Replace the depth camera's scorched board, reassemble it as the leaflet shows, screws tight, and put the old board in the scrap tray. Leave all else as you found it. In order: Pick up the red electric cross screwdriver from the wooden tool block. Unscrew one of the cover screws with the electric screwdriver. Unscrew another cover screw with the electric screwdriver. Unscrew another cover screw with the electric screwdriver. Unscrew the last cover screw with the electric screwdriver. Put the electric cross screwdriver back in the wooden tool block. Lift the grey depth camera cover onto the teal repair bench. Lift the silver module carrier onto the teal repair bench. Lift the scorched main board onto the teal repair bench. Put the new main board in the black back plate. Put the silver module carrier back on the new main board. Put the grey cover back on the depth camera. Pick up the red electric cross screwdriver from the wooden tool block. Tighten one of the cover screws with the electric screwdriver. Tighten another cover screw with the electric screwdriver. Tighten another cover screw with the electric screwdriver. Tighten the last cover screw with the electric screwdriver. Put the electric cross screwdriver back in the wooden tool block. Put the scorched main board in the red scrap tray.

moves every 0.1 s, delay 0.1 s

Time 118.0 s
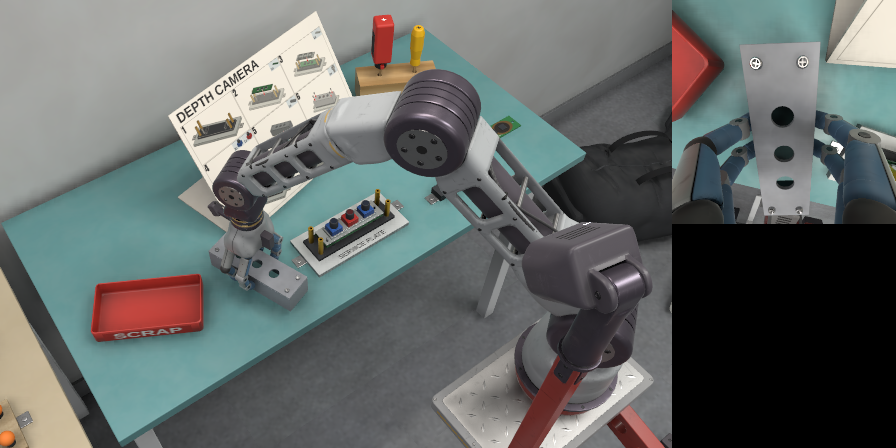C552 R462778434500600500557500582051t519466646i518533646m482534646r482466646e532657407

R502461501500498500500
R512464507500491500500
R524472515500483500500
R534483520500475500500
R539492523500469499500
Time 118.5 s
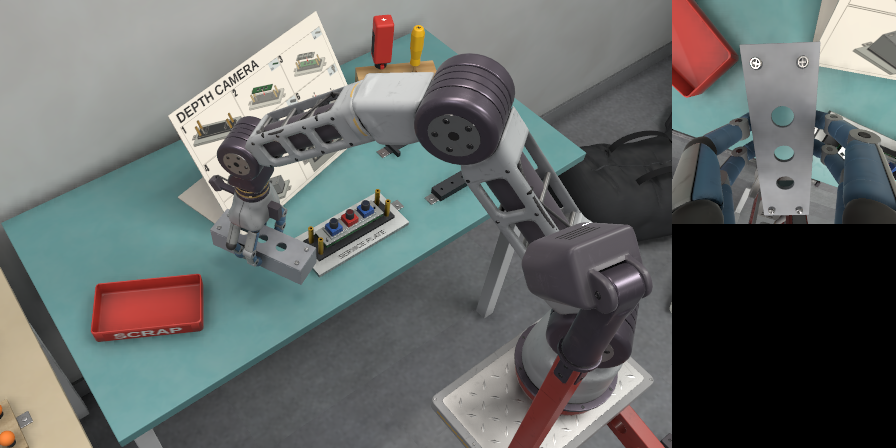C552 R467761438499600500545500589051t519466646i518533646m482534646r482466646e543649406

R541498524500468499500
R541500524501468500500
R541500525501467500500
R541500524501467499500
R539502523501469499500
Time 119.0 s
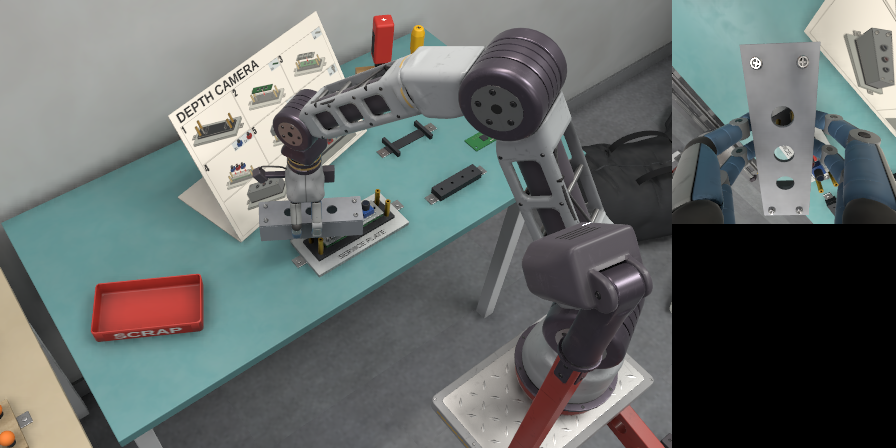C552 R489759450499600500486500599051t519466646i518533646m482534646r482466646e556642409

R535503521500471499500
R527506517500479499500
R518507511500487500500
R508505505500494500500
hold
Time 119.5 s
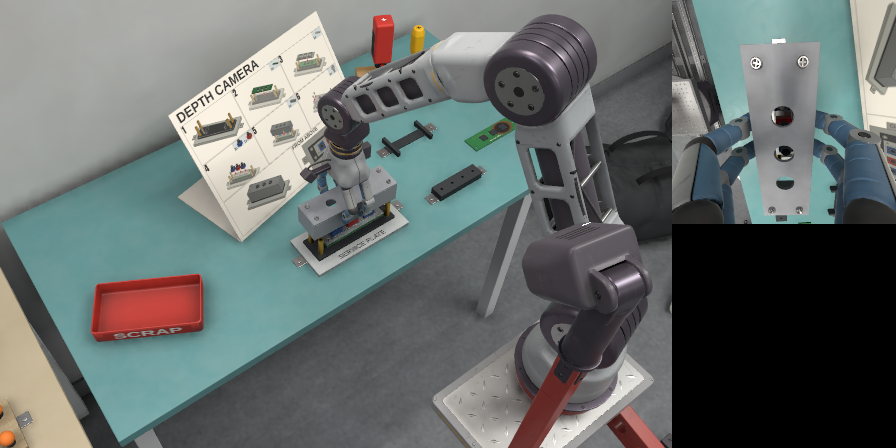C552 R506761460499600499444500583051t519466646i518533646m482534646r482466646e564640412

R500500500501500499500
hold
hold
R499508500
R499516500
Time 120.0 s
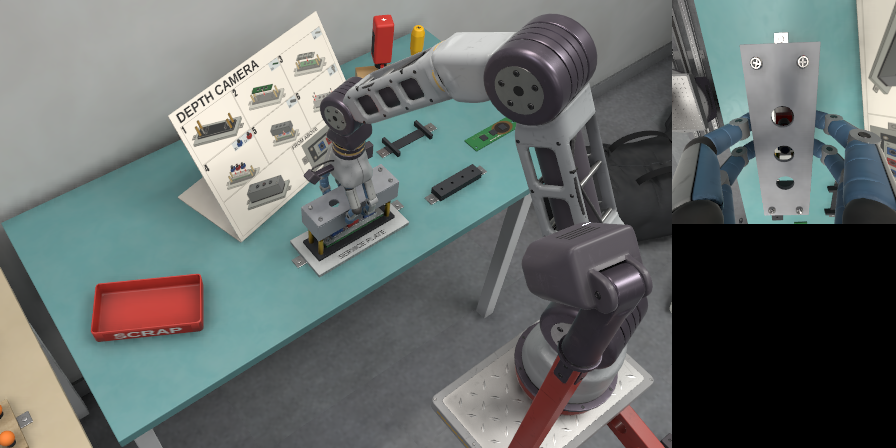C552 R507762461500600500443500582051t519466646i518533646m482534646r482466646e564640412

R500520500
R500518500
R500515500
R500511500
R500508500
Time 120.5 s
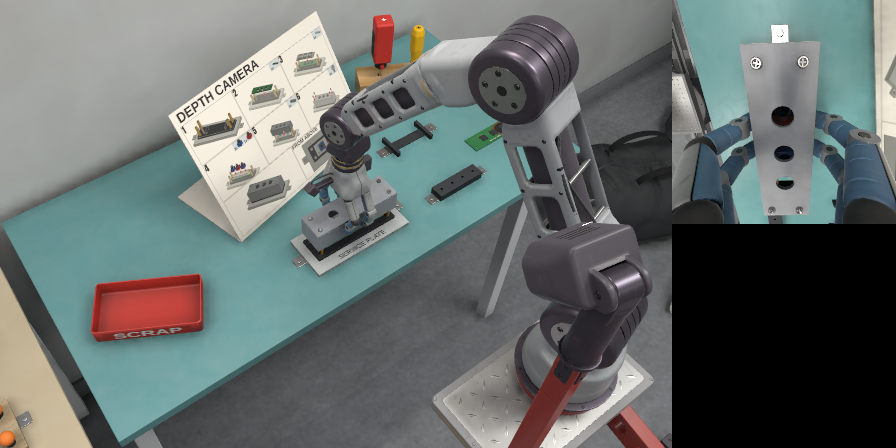C552 R507771461500600500443500582051t519466646i518533646m482534646r482466646e559643416

R500507500
R500505500
hold
hold
hold
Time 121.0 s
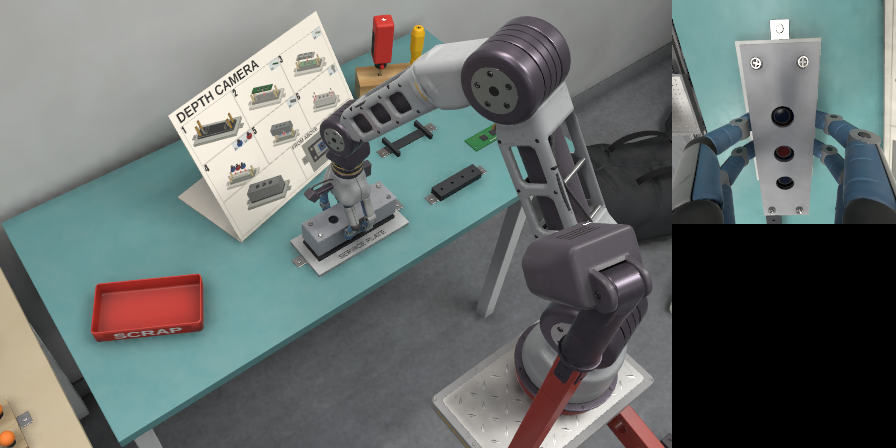C552 R507775461500600500443500582051t519466646i518533646m482534646r482466646e558644417

R500500500
R500501500
R500502500
R500503500
R500504500
R500503500
R500503500
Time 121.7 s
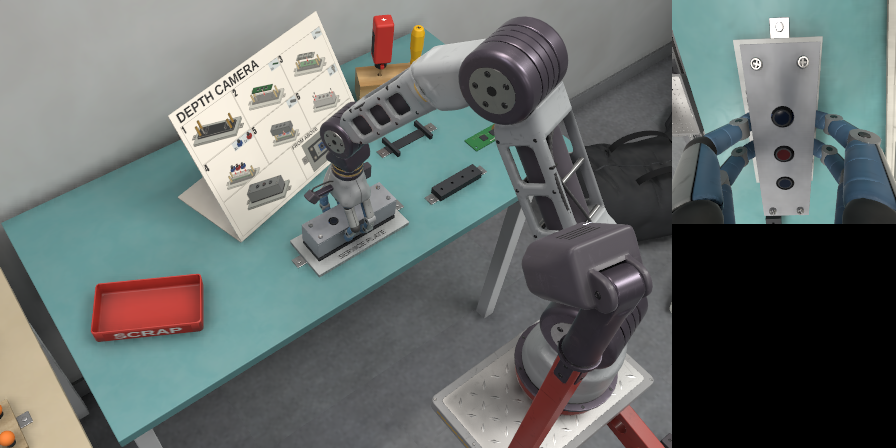C552 R507776461500600500443500582051t519466646i518533646m482534646r482466646e557645418

R500503500
hold
hold
R500502500t500524493i500465488m500465488r500535488
Rt500508499i500487498m500487498r500513498
Rt500499500i500500501m500500501r500500501
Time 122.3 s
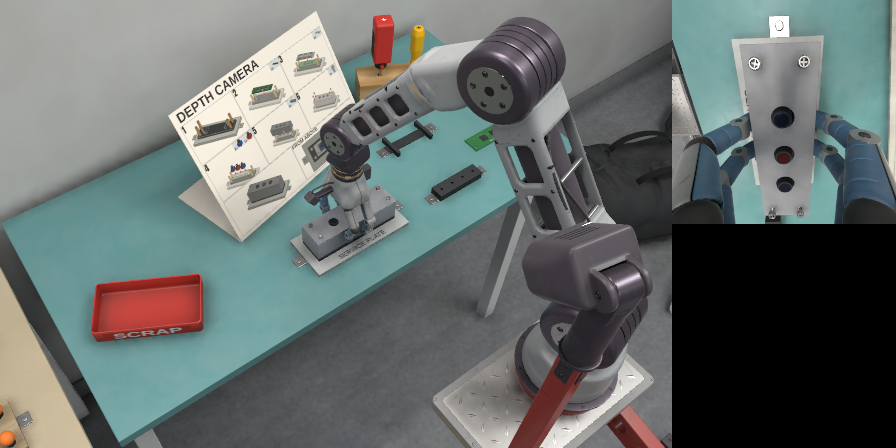C552 R506777461500600500443500582051t519466646i518533646m482534646r482466646e557645418

Ri500501500m500501500r500499500
hold
Rt500500499i500500499m500500499
R500501500t500498500i500502500m500502500r500498500
Rt500493500i500507500m500507500r500494500
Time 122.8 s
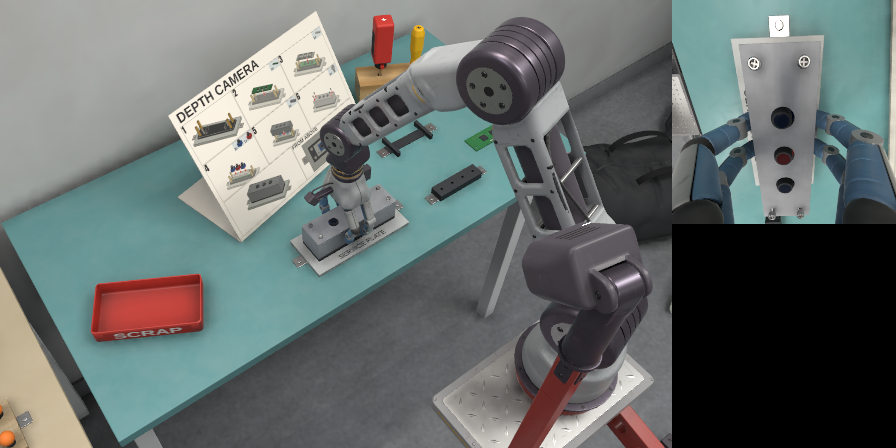C552 R506777461500600500443500582057t519463646i518536646m482536646r482464646e557645418

Rt500490501i500511500m500510500r500489500
Rt500493500i500508500m500508500r500492500
Rt500497500i500504500m500504500r500496500
hold
R500498500
R500491500
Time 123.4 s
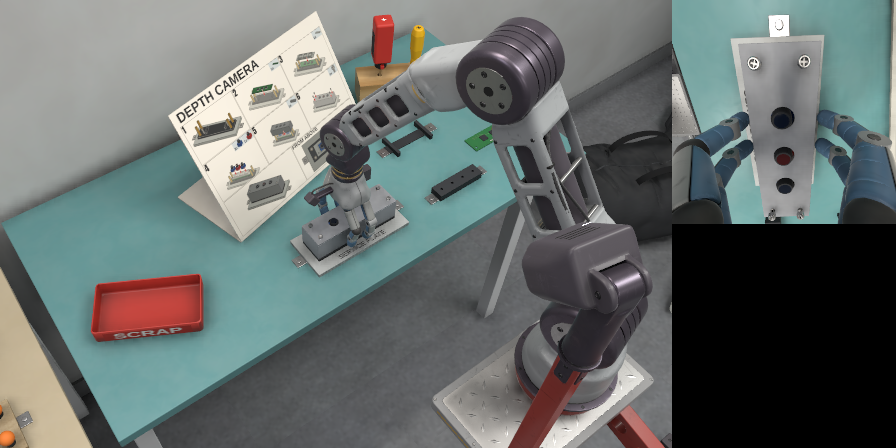C552 R506778461500600500443500582075t519455646i518545646m482545647r482455646e556646418

R500483500
R500475500
R500471500
R500474500
R500481500
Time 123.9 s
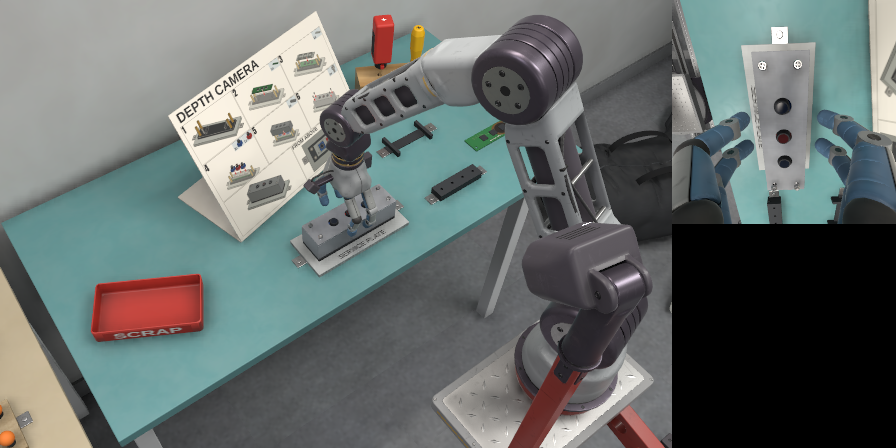C552 R506767461500600500443500582075t519455646i518545646m482545647r482455646e561642414

R500490500
R500497500
hold
hold
R503493509501495500500t500502500i500498500m500498500r500502500
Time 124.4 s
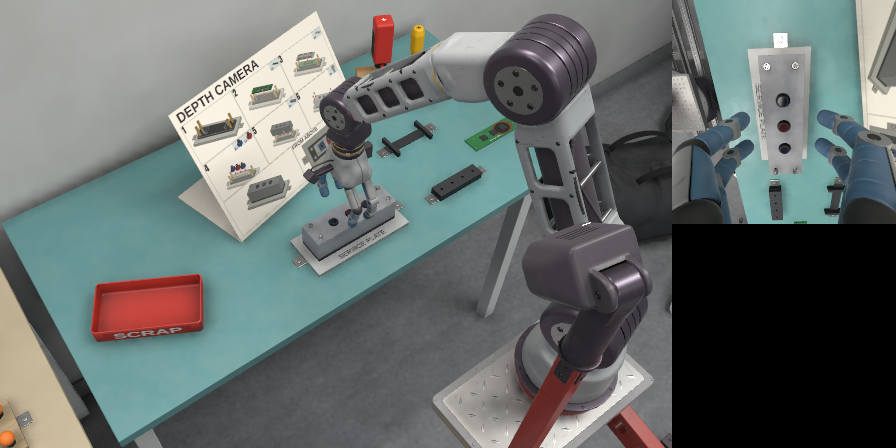C552 R506762461500600500443500582075t519455646i518545646m482545647r482455646e564640412

R505486520501491499500t500506500i500495500m500495500r500505500
R508482532502487497500i500495500r500505500
R510482542504484496500t500501500i500499500m500499500r500501500
R512481547504483496500t500508500i500488499m500488499r500512499
R512482549504482496500t500501500i500499500m500499500r500501500
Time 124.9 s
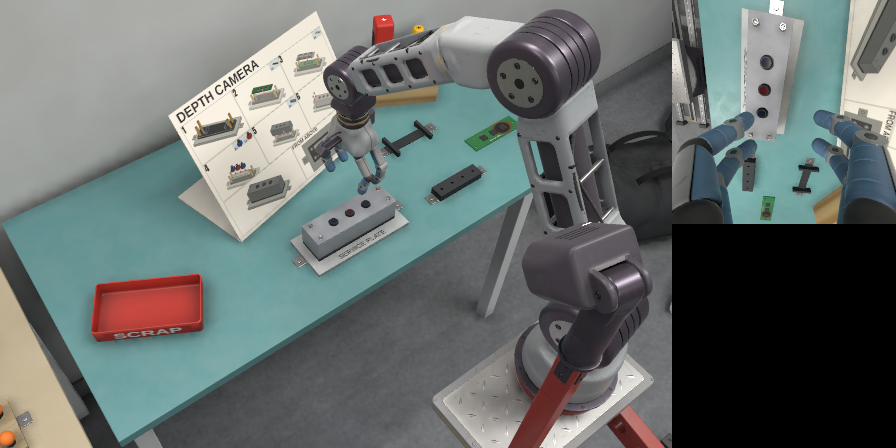C552 R511754477504600504426500568066t519459646i518541646m482541647r482459646e565641415

R512482549505482497500t500505500i500493500m500493500r500507500
R512481549505482497500t500498500i500503500m500503500r500497500
R513481549505482497500m500502500r500498500
R513482549506482498500i500503500
R512482549506482499500
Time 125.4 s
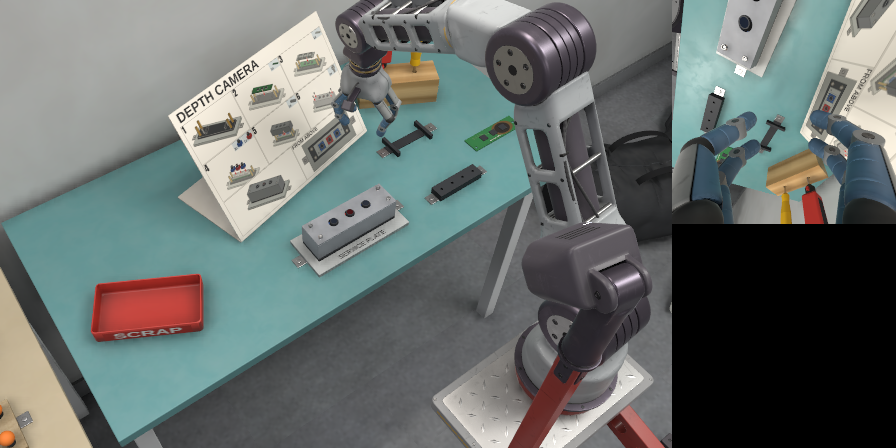C552 R518743504506599514408500539060t519462646i518538646m482538646r482462646e567644424

R512482549506482498500
R513481549506482499500
R513482549506482499500
R513482549506482499500
R512482549506482500500
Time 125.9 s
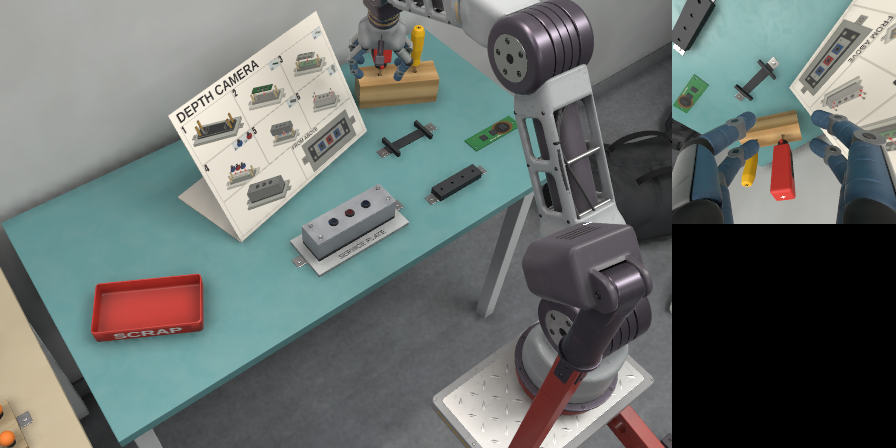C552 R525733531501597525400500505061t519462646i518538646m482538646r482462646e570648434

R513482548506482501500
R512483544506483501500
R510486535505487501500
R506491525503491500500
R503495513502495500500
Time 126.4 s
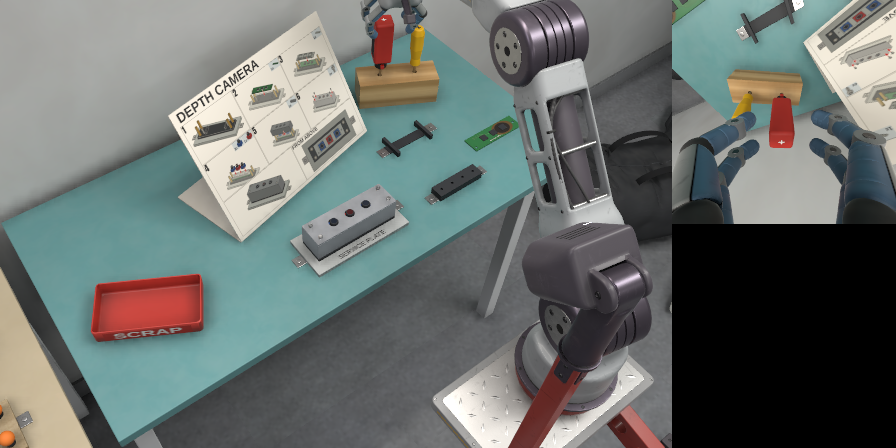C552 R531725554491594532403499475061t519462646i518538646m482538646r482462646e573655446

R501499504
hold
hold
R499508503
R499519507
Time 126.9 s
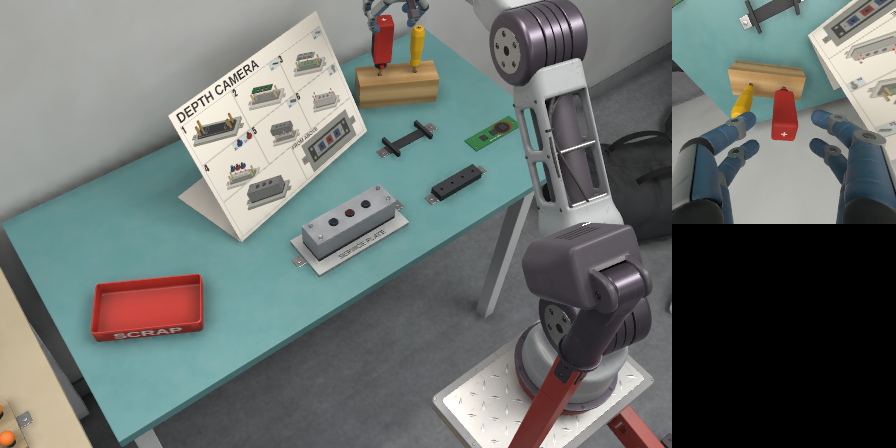C552 R532724556490594533404500473061t519462646i518538646m482538646r482462646e574657448

R498530511
R497536513t500502500i500498500m500498500r500502500
R496539514t500501500
R496535513t500509499i500487498m500487498r500513498
R497526510t500501500i500499500m500499500r500501500
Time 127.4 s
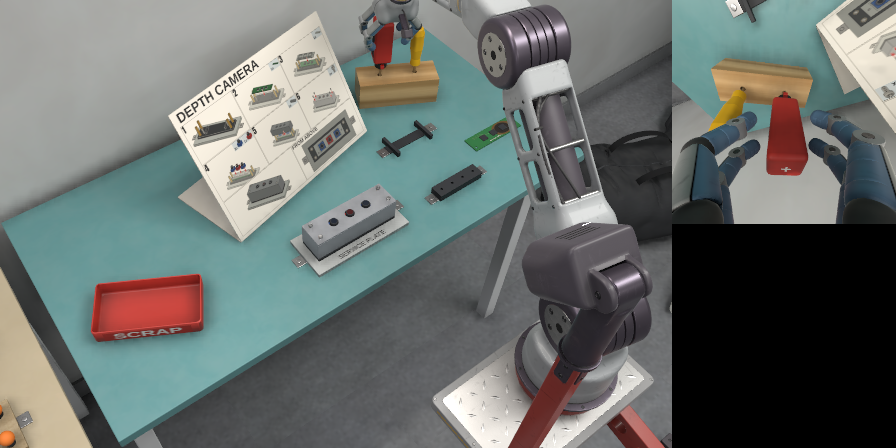C552 R530742563491594533404500473058t519463646i518537646m482537646r482463646e571664455

R498518506t500504500i500495500m500495500r500505500
R499513504t500498501i500503501m500503501r500496501
R499511504r500498501
R500505502
hold
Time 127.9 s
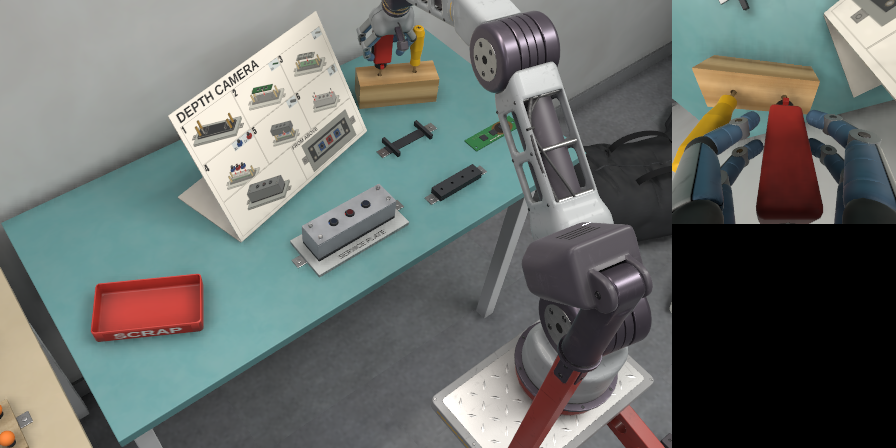C552 R529751566490594533404500473052t519466647i518533646m482533646r482466647e570670459

R500500500i500501500m500501500
Rt500502500i500498500m500498500r500502500
Rt500505500i500495500m500495500r500505500
Rt500505500r500505500
Rt500506500i500495500m500495500r500505500
Rt500506500i500500501m500495500r500506500
Rt500506500i500501500m500495500r500506500
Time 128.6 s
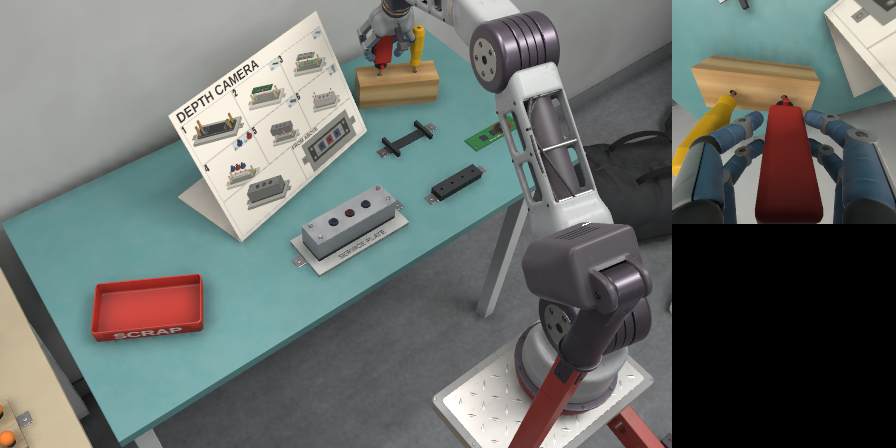C552 R529751566490594533404500473044t519471647i518530647m482529647r482470647e570670459

Rt500506500m500495500r500501500
Rt500506500m500500499
Rt500506498i500491498m500491498r500510497
Rt500517493i500473491m500473490r500529489
Rt500527487i500458482m500458480r500541481
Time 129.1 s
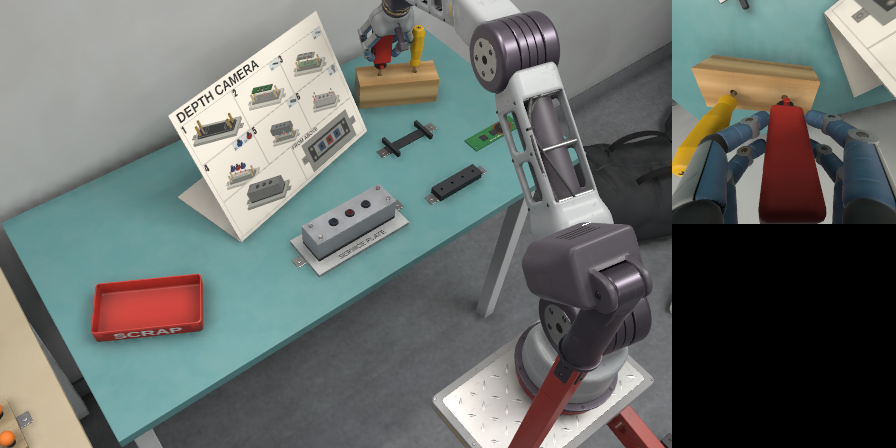C552 R529751566490594533404500473038t519478647i518531647m482528647r482472647e570670459

Rt500530485i500455478m500455476r500544477
hold
hold
R500492500t499528486
R500484500
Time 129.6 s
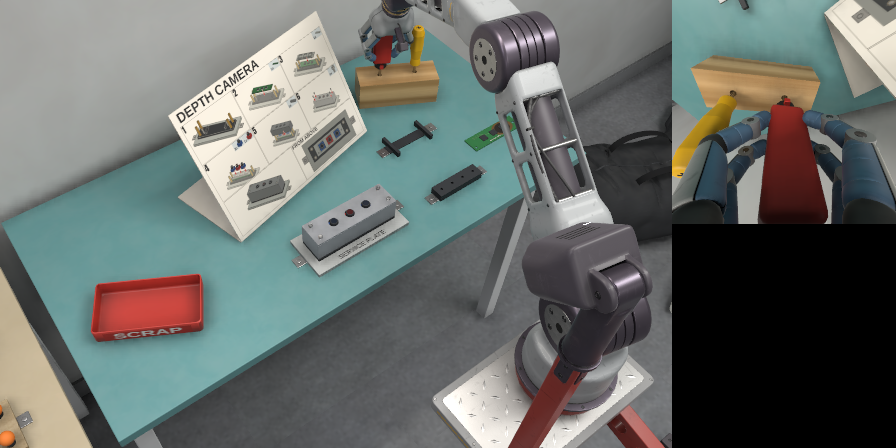C552 R529751566490594533404500473033t519480646i518529646m482525646r482475646e570670459

R500473500
R500464499
R499456493500499500500
R497456484
R493468468500497500500
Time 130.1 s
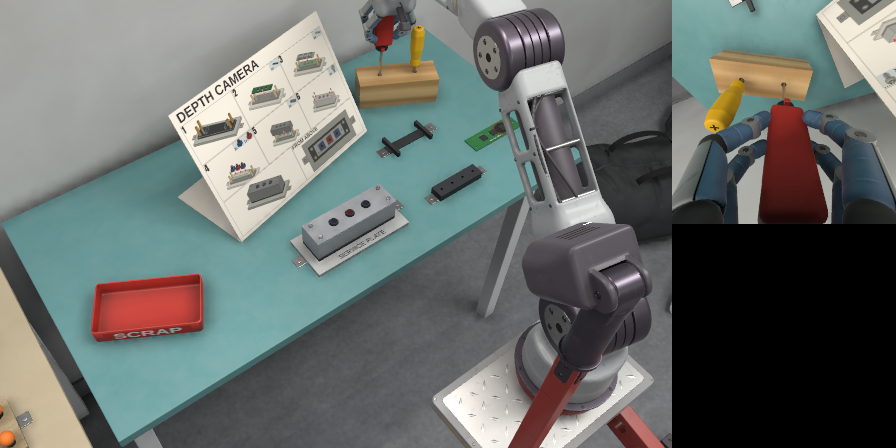C552 R529736565490594533404500472033t519480646i518529646m482525646r482475646e571666457

R490485454500496500500
R488495447500495500500
R489499446500495500500
R489501446499495500500
R489502446499495500500
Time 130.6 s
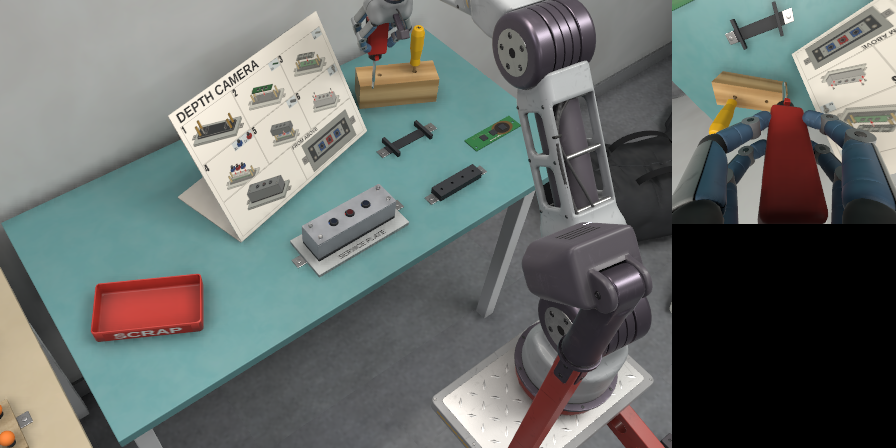C552 R524727541488594533406500465033t519480646i518529646m482525646r482475646e573649437

R489502447499495500500
R488501447499495500500
R488501447500495500500
R489501446500495500500
R489502446499495500500
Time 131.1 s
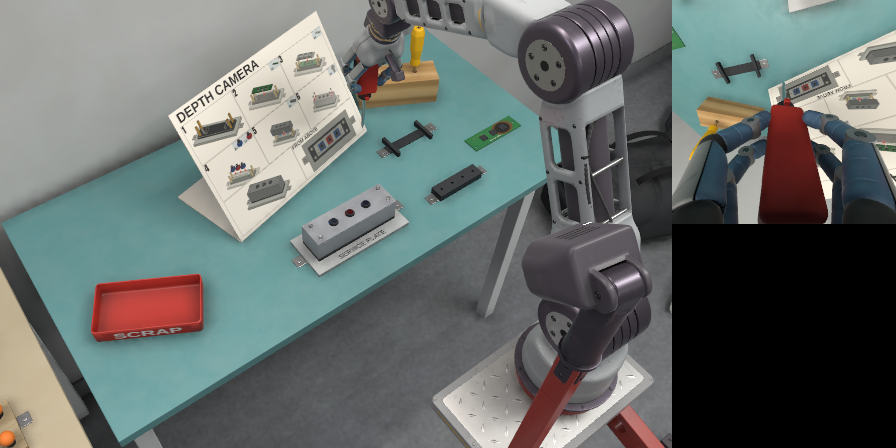C552 R517729512485594531410500456033t519480646i518529646m482525646r482475646e576638417

R488502447499495500500
R488501447499495500500
R489501446499495500500
R489501446499495500500
R488501447499495500500
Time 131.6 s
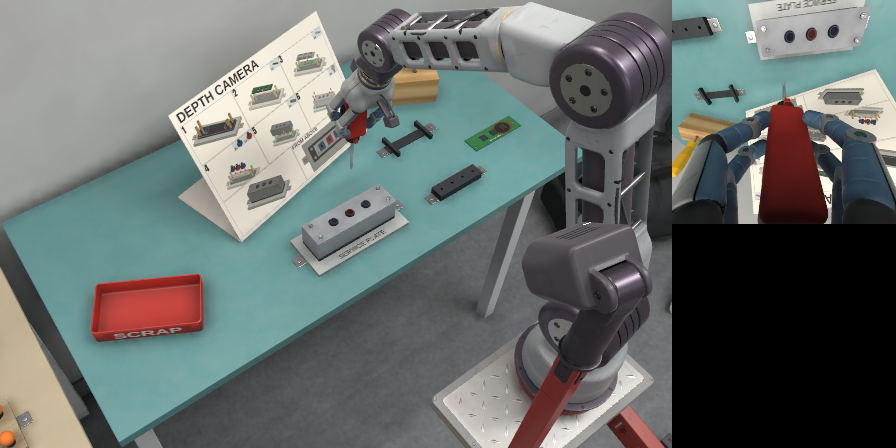C552 R510730482482594529414500448033t519480646i518529646m482525646r482475646e581632401

R488502447499495501500
R489502447499495501500
R489501447499495500500
R488501446499495500500
R488502446499495500500
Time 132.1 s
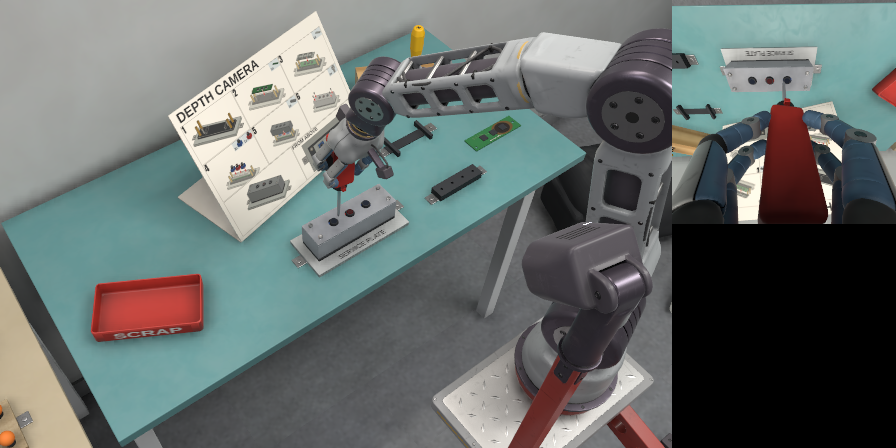C552 R503731453479594527420499441033t519480646i518529646m482525646r482475646e588629389

R488502447499495500500
R488501447499495500500
R489501446499495500500
R489503446499495500500
R488505448499495500500
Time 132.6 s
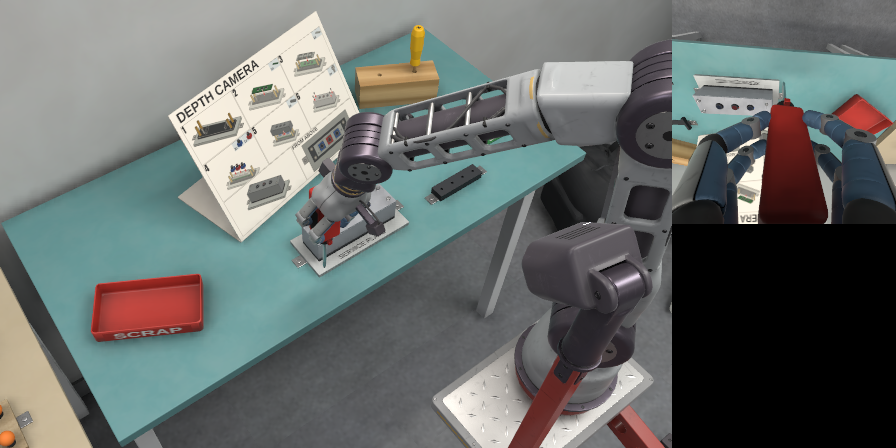C552 R496732423477594525425499434033t519480646i518529646m482525646r482475646e592629383

R488514451499495500500
R490525456499495500500
R493538468499496500500
R495547480499497501500
R497552490
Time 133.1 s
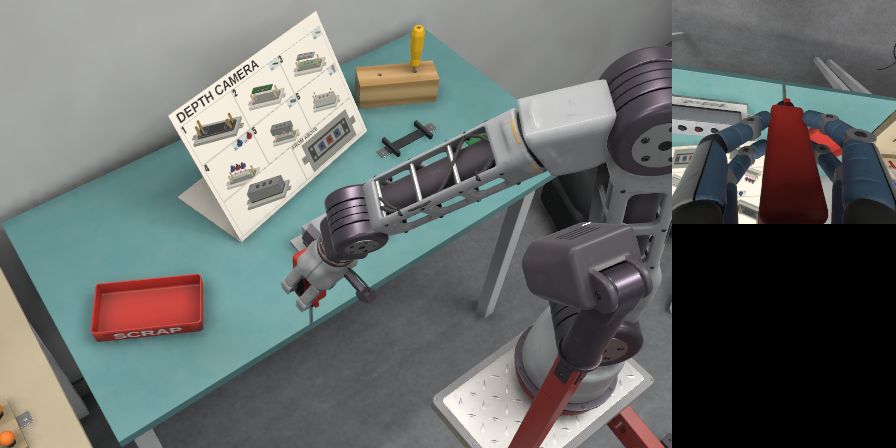C552 R491743399475594523431499427033t519480646i518529646m482525646r482475646e584630381

R499553496
R500553500500500500500
R500550501
R500539500
R500527500
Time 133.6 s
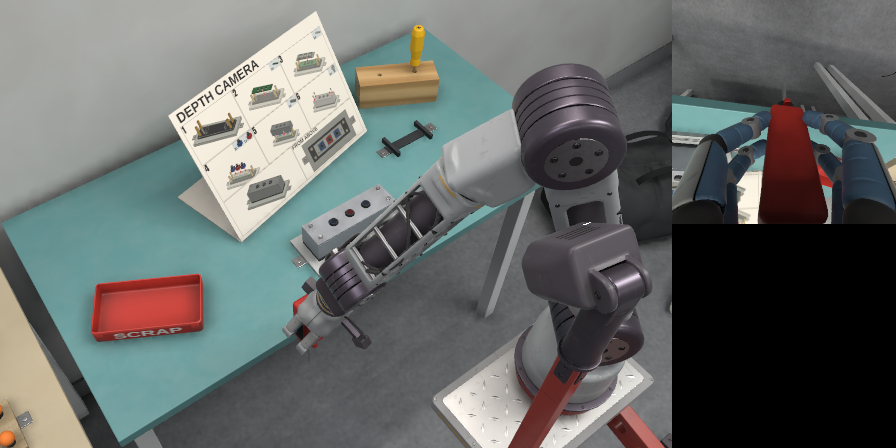C552 R490772396474594522432499426033t519480646i518529646m482525646r482475646e562636381

R500514500
hold
hold
Ri501456479m501457476r501543478
Ri501456479m501457476r501543478
R498499503i501456479m501457476r501543478
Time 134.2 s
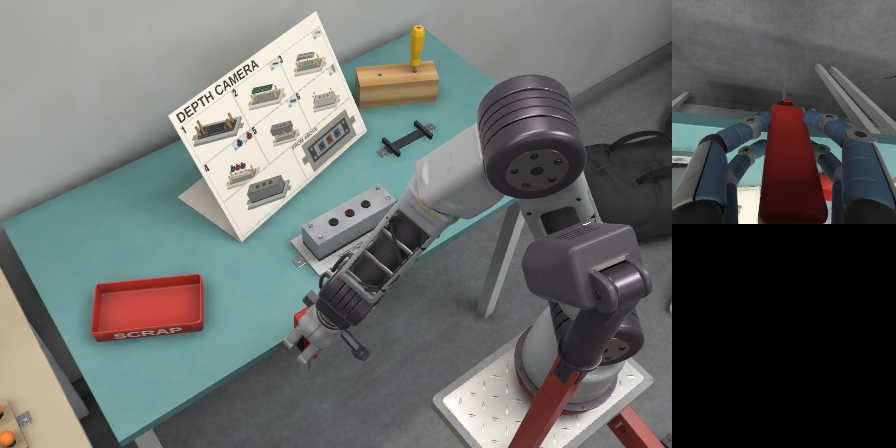C552 R490780396474594522432499426033t519480646i518529646m482525646r482475646e554639382

R495499506i501456478m501457476r501543477
R495500507i501456478m501457476r501543477
R496499506i501456478m501457476r501543477
R496499505i501456479m501457476r501543478
R496499505i501456479m501457476r501543478
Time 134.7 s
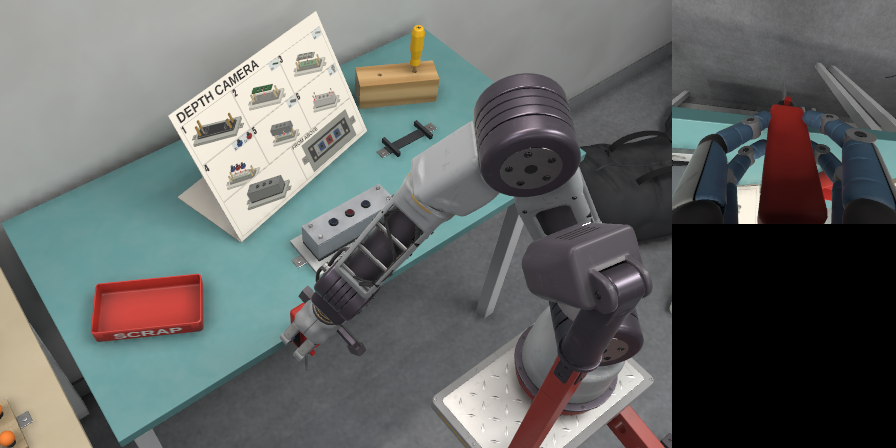C552 R488780399474594522432499426033t519480646i518529646m482525646r482475646e553639383

Ri501456479m501457476r501543478
Ri501456479m501457476r501543478
Ri501456479m501457476r501543478
Ri502456479m501457476r502543478
R500498500i502456479m501457476r502543478
R501491495i502456479m502457476r502543478
R502481491i502456479m502457476r502543478
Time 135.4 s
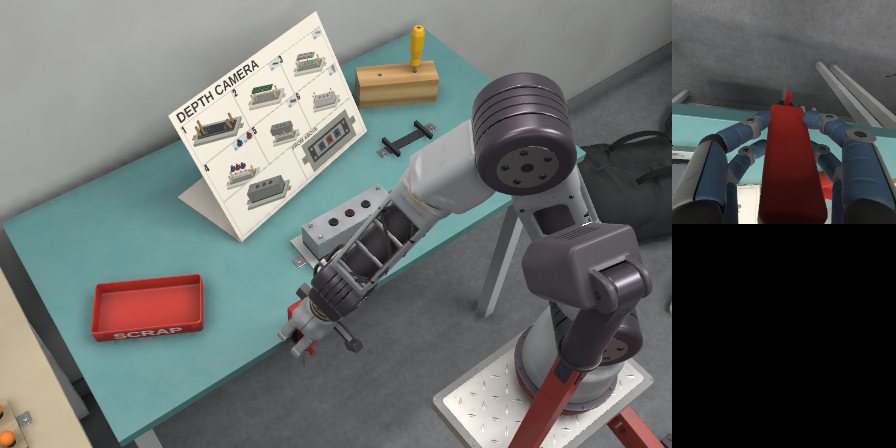C552 R487780400474594522432499426033t519480646i518529646m482525646r482475646e553640384

R504467493i502456479m502457476r502543478
R505456498i502456479m502457476r502543478
R504450500i502456479m502457476r502543478
R501449500i502456479m502457476r502543478
R501447501i502456479m502457476r502543478
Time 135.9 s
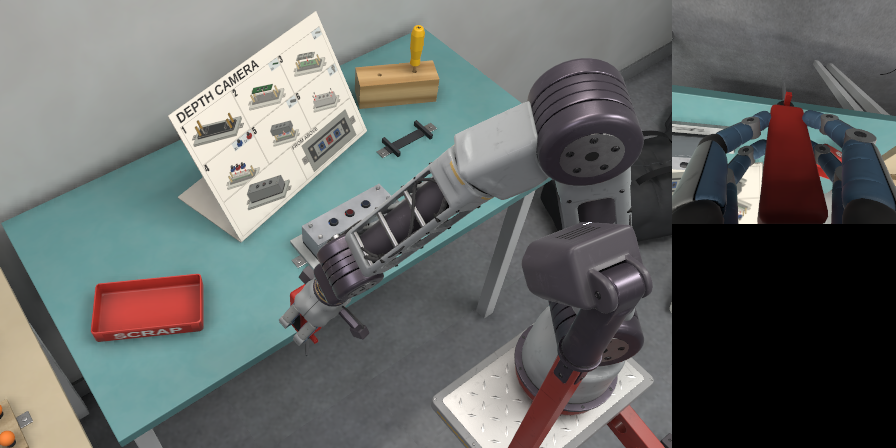C552 R489761398474594522432499426033t519480646i518529646m482525646r482475646e570633382

R500448503i502456479m502457476r502543478
R500452513i502456479m502457476r502543478
R500458526i502456479m502457476r502543478
R500470538i502456479m502457476r502543478
R500481546i502456479m502457476r502543478
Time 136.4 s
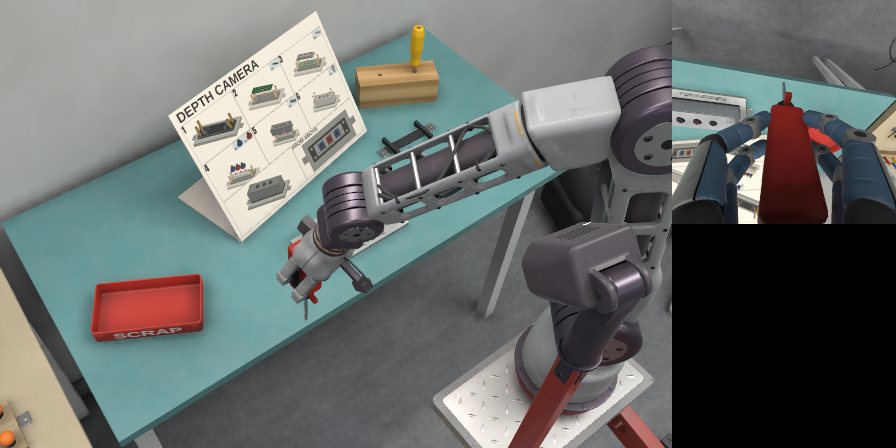C552 R489735403474594522432499426033t519480646i518529646m482525646r482475646e588629382

R500490550i502456479m502457476r502543478
R500494552i502456479m502457476r502543478
R500497552i502456479m502457476r502543478
R500496551i502456479m502457476r502543478
R500497550501501499500i502456479m502457476r502543478
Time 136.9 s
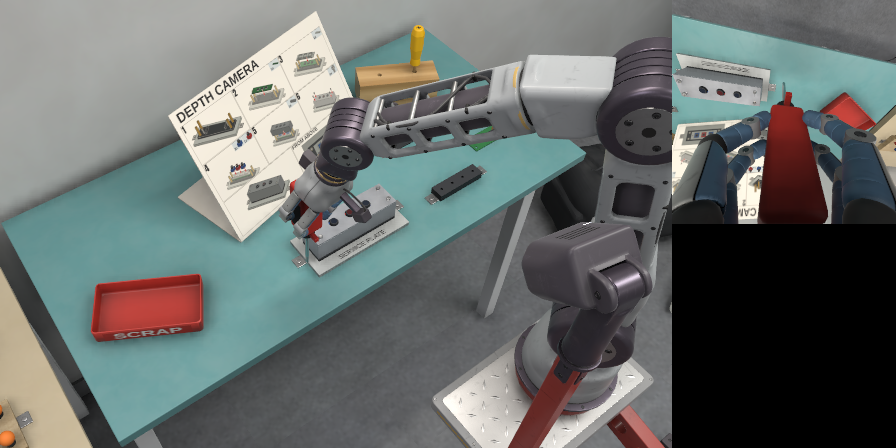C552 R489729431474594521432498426033t519480646i518529646m482525646r482475646e586629386

R501498546i502456479m502457476r502543478
R500500536i502456479m502457476r502543478
R500501525i502456479m502457476r502543478
R500501513i502456478m502457476r502543478
Rt498527487i502456478m502457476r502543478
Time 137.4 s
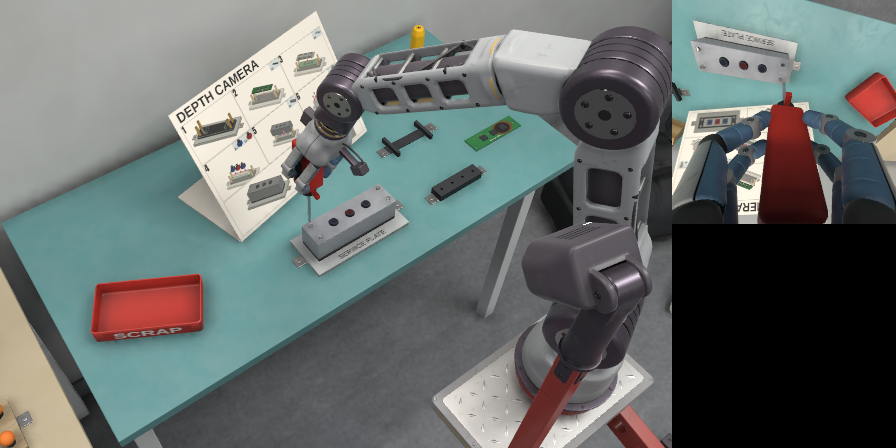C552 R490729452475594522432499427033t519480646i518529646m482525646r482474646e580631393

Ri502456478m502457476r502543478
Ri502456479m502457476r502543478
Ri502456479m502456476r502543478
R501501499i502456479m502456476r502543478
R501504499i502457479m502456476r502543478
R501505500i502457479m502456476r502543478
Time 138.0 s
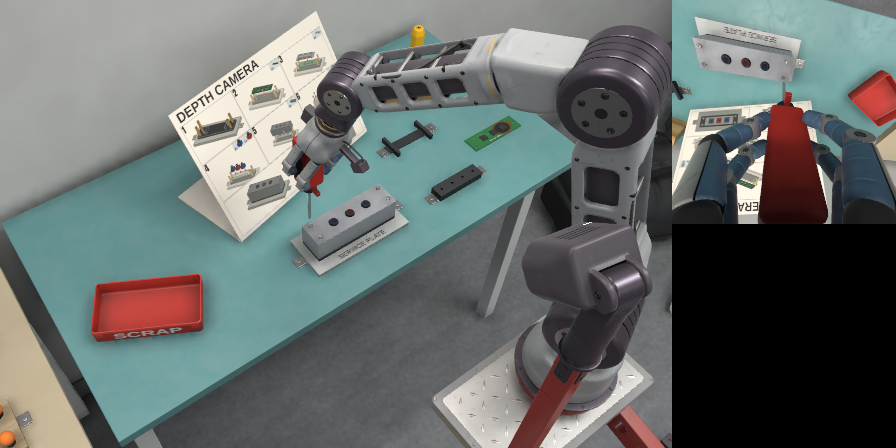C552 R490730453475594522432499427033t518480646i518528646m482525646r482474646e579631394

R500506500i502457479m502456476r502543478
R500507500i502456479m502456476r502543478
R500507500i502456479m502456476r502543478
R500506500i502457478m502456476r502543478
R500506500i502457478m502456476r502543478
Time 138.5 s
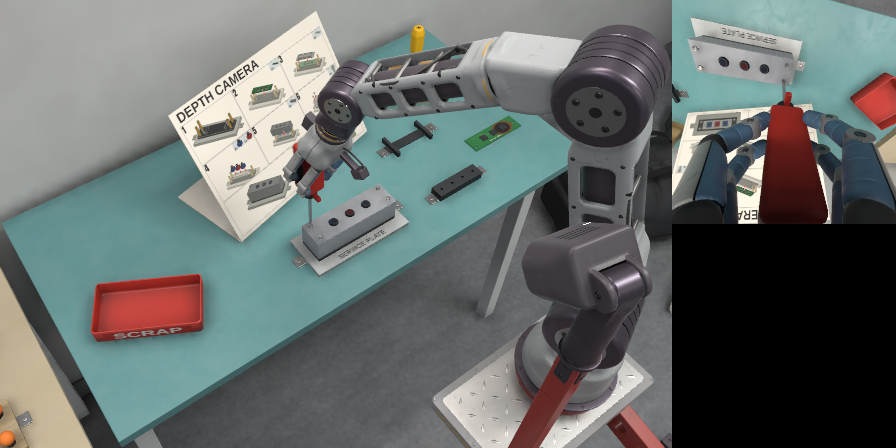C552 R490734453475594522432499427033t518480646i518528646m482525646r482474646e578632395

R501505499i502456479m502457476r502543478
R501506500i502457479m502457476r502543478
R500507500t500527487i502457479m502457476r502543478
Ri502457479m502457476r502543478
Ri502457479m502457476r502543478
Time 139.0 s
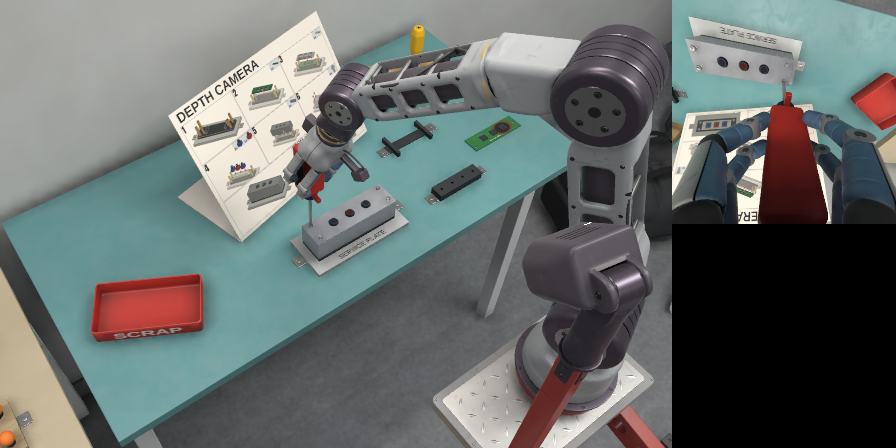C552 R490734453475594522432499427033t518480646i518528646m482525646r482474646e578632395

Ri502457479m502457476r502543478
Ri502457479m502457476r502543478
Ri502457479m502457476r502543478
Ri502457479m502457476r502543478
Rt499527487i502457479m502457476r502543478
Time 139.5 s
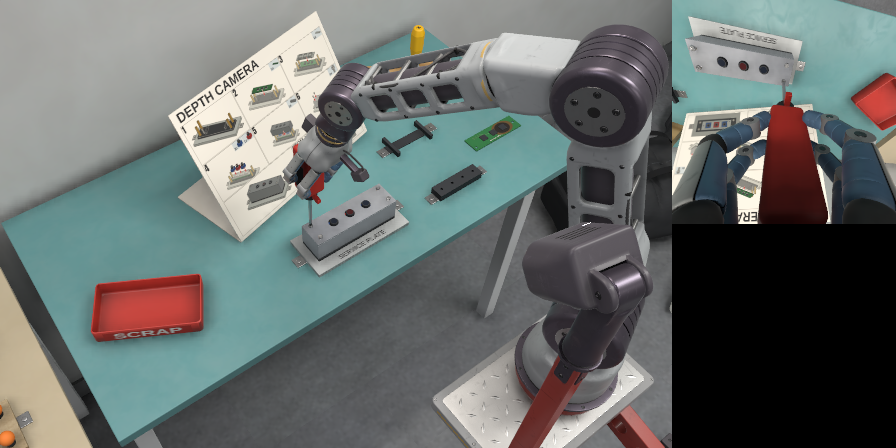C552 R490734453475594522432499427033t519480646i518528646m482525646r482474646e578632395

Ri502457479m502457476r502543478
Ri502457479m502457476r502543478
R501507500i502457479m502457476r502543478
Ri502457479m502457476r502543478
Ri502457479m502457477r502543478
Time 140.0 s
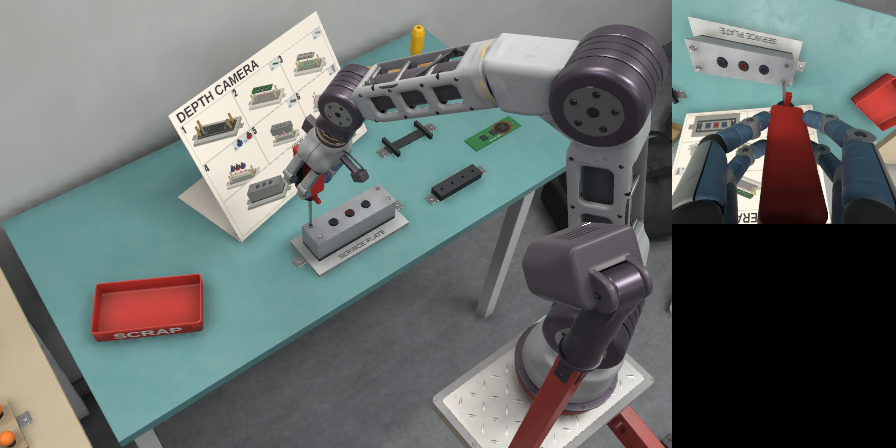C552 R490735453475594522432499427033t519480646i518528646m482525646r482474646e578632395

Ri502457479m502457477r502543478
R500506500i502457478m502457476r502543478
Ri502457479m502457476r502543478
Ri502457479m502457476r502543478
R500506500i502457479m502457476r502543478
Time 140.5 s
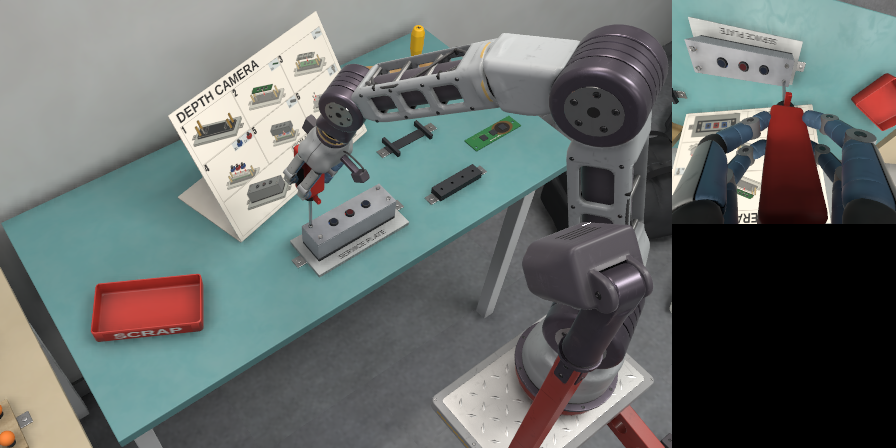C552 R490735453475594522432499427033t519480646i518528646m482525646r482474646e578632395

Ri502457479m502457476r502543478
Ri502457479m502457476r502543478
R500506500i502457479m502457476r502543478
Ri502457479m502457476r502543478
Ri502457479m502457476r502543478
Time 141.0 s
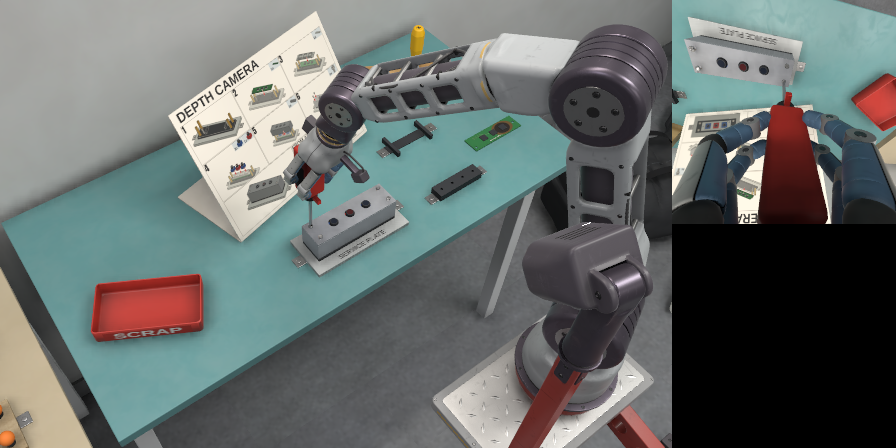C552 R490735453475594522432499427033t519480646i518528646m482525646r482474646e578632395

R500506500i502457479m502457476r502543478
Ri502457479m502457476r502543478
Ri502457479m502457476r502543478
Ri502457479m502457476r502543478
Ri502457479m502457476r502543478
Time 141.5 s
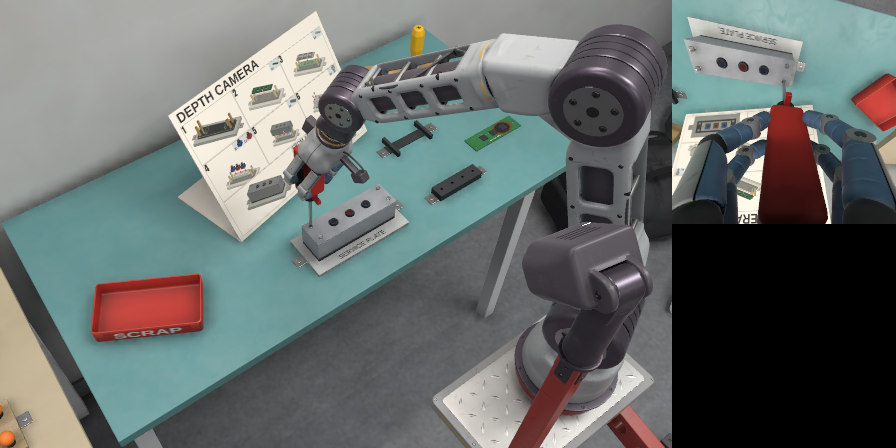C552 R490735453475594522432499427033t519480646i518528646m482525646r482474646e578632395

Ri502457479m502457476r502543478
Ri502457479m502457476r502543478
Ri502457479m502457476r502543478
Ri502457479m502457476r502543478
Ri502457479m502457476r502543478
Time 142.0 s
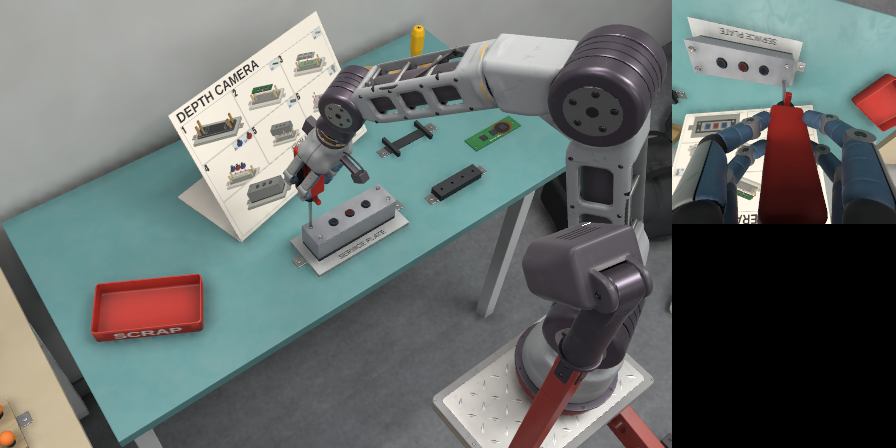C552 R490736453475594522432499427033t519479646i518528646m482525646r482474646e577632395

Ri502457479m502457476r502543478
Ri502457479m502457476r502543478
Ri502457479m502456476r502543478
Ri502458479m502456476r502543478
Ri502458479m502456476r502543478
Ri502458479m502456476r502543478
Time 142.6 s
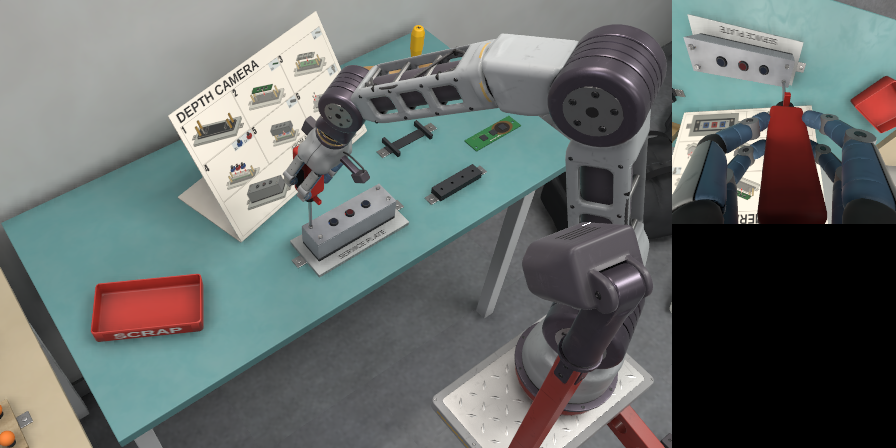C552 R490736453475594522433499425033t518479646i518528645m482525646r482474646e577632395

R501504500499501500500i502458479m502456476r502543478
R501500500499497500500i502458479m502456476r502543478
R501495500500495500500i502458479m502457476r502543478
R500491500i502457479m502456476r502543478
R501487499i502457479m502457476r502543478
R505487494i502457479m502457476r502543478
